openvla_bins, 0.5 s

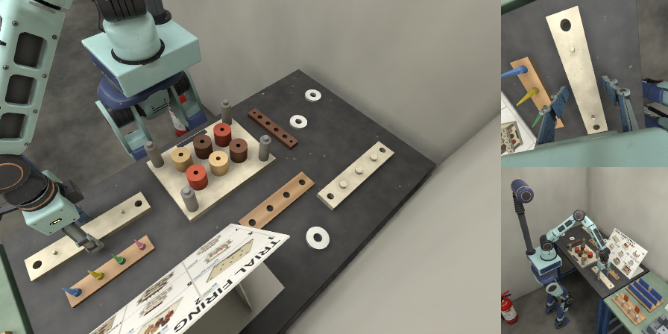R -380 148 606, -4 55 84, -62 -67 41, 78. Base. Camera 628, 3 -54 -84

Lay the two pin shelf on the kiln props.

128 129 130 128 128 128 70 128 128 128
